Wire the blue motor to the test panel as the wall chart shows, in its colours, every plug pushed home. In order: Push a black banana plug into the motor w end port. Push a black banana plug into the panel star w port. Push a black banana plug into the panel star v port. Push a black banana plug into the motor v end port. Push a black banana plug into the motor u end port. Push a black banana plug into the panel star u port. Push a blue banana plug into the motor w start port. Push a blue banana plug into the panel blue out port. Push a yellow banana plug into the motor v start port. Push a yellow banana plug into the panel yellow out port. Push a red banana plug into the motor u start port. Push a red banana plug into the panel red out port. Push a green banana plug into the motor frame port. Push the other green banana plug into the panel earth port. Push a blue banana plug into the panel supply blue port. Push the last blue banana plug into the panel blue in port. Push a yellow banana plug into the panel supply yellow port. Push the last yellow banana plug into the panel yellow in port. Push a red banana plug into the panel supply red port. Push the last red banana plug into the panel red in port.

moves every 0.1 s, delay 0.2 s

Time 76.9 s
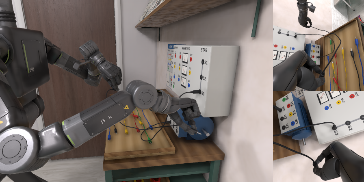C516 R549569370556582489562467572001t513535625i516556626m507545563r490543556l478541551e440558333 L478557441533590529432501574003t515470625i516447626m507455563r490457556l478458551e432556508

R507500503 L533524460495513491500
R501499503t503510497i501490497 L536527465496513491500
Rt503507498i501493498m500499501r500500501l501500501 L538530469496512490500
Rt503508498m500499502r500499502 L541533475496512490500
R499499501t502508498m500499503l501500502 L542535480496513490500
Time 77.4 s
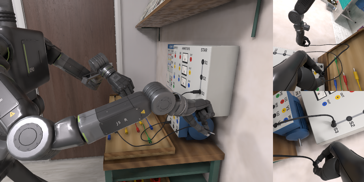C516 R556570371557582493559465573002t513535625i516557626m507545563r490543556l478541551e443555335 L495568420549586514451513586003t515470625i516447626m507455563r490457556l478458551e433559500

Rr500499502 L541534486497513491500
L540534490497514491500
L536530495497513492500
L531525499497512494500
L527521502498509496500
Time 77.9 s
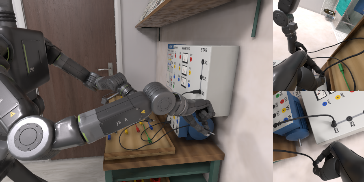C516 R556570371557582493559465573001t514534625i516557626m507544566r490542559l479541553e443555335 L516584410563578498475522594003t515470625i516447626m507455563r490457556l478458551e436557496

L526518504498505497500
L523514504499502498500
L520509503
L515504503i501507497e511483490
L509500503t501491497i501505498
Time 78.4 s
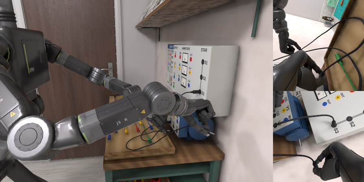C516 R556570371557582493559465573001t514534625i516557626m507544566r490541559l479541553e443556335 L530594410566574490486525596003t515470625i516447626m507455563r490457556l478458551e443547492

L504498503t501493498i501504498m500501502r500501501l501501501
Lt501492498m500501503r500501502
Lt501491498r500501502l501501502
Li500503499m500500502
hold
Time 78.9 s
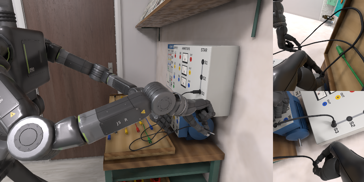C516 R556570371557582493559465573001t514534625i516557626m507544566r490541559l479541553e443556335 L534594411566574490486525596004t515471625i517448626m507456565r490458558l479459552e445544491

hold
hold
R498497503 L497498502
hold
hold
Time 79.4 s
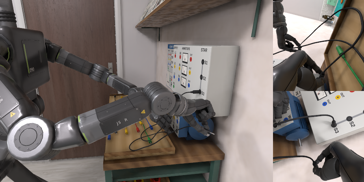C516 R556570371557582493559465573001t514534625i516557626m507544566r490541559l479541553e443556335 L534594411566574490486526596004t515471625i516448626m507456566r490458559l479459553e445544491

R498499501
hold
Rt500508498m500500501l500499501
hold
hold
L499498500500500499500
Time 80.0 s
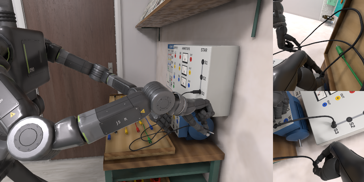C516 R555570371557582493559465573001t513534625i516557626m507544567r490541559l478540554e443556335 L534594411566574490486525596004t515471625i516448626m507456566r490458559l479459553e445544491

L500497499500500498500
L502497499
L504497500500499499500
Rt502508498 L504498500
L502498501500500499500
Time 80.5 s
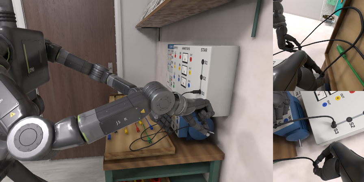C516 R555570371557582493559465573001t512534625i516557626m507544567r490541559l478540554e443556335 L535594411568573490486526596004t515471625i516448626m507456566r490458559l479459553e445544490

L500498501
hold
hold
hold
L500499501
L501499501
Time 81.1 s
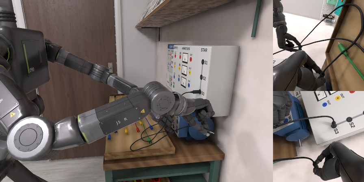C516 R555570372557582493559465573001t513534625i516557626m507544567r490541559l478540554e443556335 L536594411568573490487526596004t515471625i516448626m507456566r490458559l479459553e445544489

L502498501
L503498501
Lt500489497i501504498r500500501
Lt499488497m500500499r500500499
Rt503509498 Lt499486496i501506498m500500498l500500499
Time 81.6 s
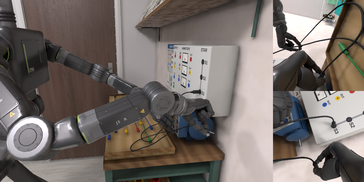C516 R555570371557582493559465573001t513534625i516557626m507544567r490541559l478540554e443556335 L537594411568573490487526596004t517471625i516448626m507456566r490458559l479459553e445544487

Lt500485496r500499498l500499498
Li501508497m500500498r500499498
hold
Lt500493498i501504499
Lt500500499i500499500m500500501r500501501l500501501
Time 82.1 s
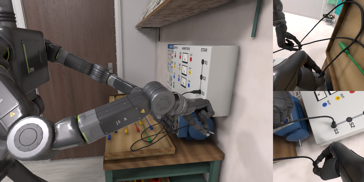C516 R555570372557582493559465573001t514534625i516557626m507544567r490541559l478540554e443556335 L538594411568573490487526596003t516470624i516448626m507456564r490457557l478458552e445544487

L497500502t500501500
L494502504500501499500t500501500i500498501r500500501
L493503505500502499500t500486497i502512496m500501509r500502507l501502506
L495502504t501478494i504522491m500501505r500501504l501501504
Lt501479493i504525489m499500500r500499500l501499500
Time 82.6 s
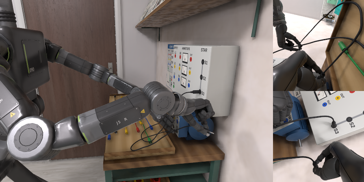C516 R555570371557582493559465573001t514534625i516557626m507544567r490541559l478540554e443556335 L537594411569572489488526596006t516472624i517446626m507456565r490458558l478459553e445545489

Lt503477492i505528487m500500497r500500497l501499498
L499499503t504473489i506531484m500500497r500500497l500499498
L503499505t505470487i507534481m500500497r500499497l500500498
L506498506t505467485i508537478m500500497r500499497
L508498509t505464483i508540475m500500497l500499498
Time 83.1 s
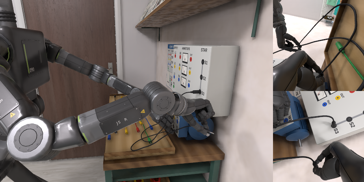C516 R555570371557582493559465573001t514534625i516557626m507544567r490541559l478540554e443556335 L537595412569572489489526596001t515468624i517447626m506456567r490459559l479459554e444545489

L511498510m500499498r499499498
L513498512l500499499
L514498511t504464482m500499499
L513499510
L508499507
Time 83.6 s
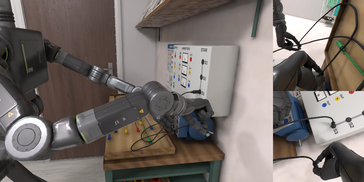C516 R555569371557582493559465573001t514534625i516557626m507544567r490541559l478540554e443556335 L538595412568573487490526596001t517466623i517446626m506455563r490457556l478458551e444547486

L500500502t502468484
L497499500
hold
hold
hold
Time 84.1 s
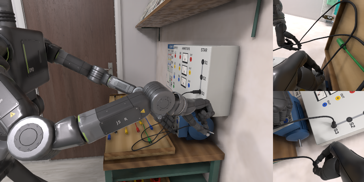C516 R556570372557582493559465573001t514534625i516557626m507544567r490541559l478540554e443556335 L539595412568572489489526596000t517465623i517445627m506455563r489457556l478458551e444546487

hold
Lt503470487i508539478
Lt502480492i505528487
R496498501500498498500 Lt500493498i501510497
R492498501500496496500 L498499502t500500499i500499500
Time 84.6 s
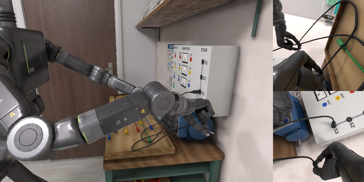C516 R555570371557582493559465573001t514534625i516557626m507544567r490541559l478540554e443556335 L539595412569572489489526596001t517466623i516445627m506455563r489457556l478458551e444546487

R486497501499494494500 Lt500501500i500499500
R481495501499492492500 L496497502t500501500i500499500e502494504
R476492503498492490500 L492492502t500502500i500498500e505488512
R474488505498492488500t501509497 L486488503t500505500i500494499m500500502r500501501l500501501e506484519
R475485509498492488500 L479488502t500507501i499485499m500501506r500501502l500500503e502490522
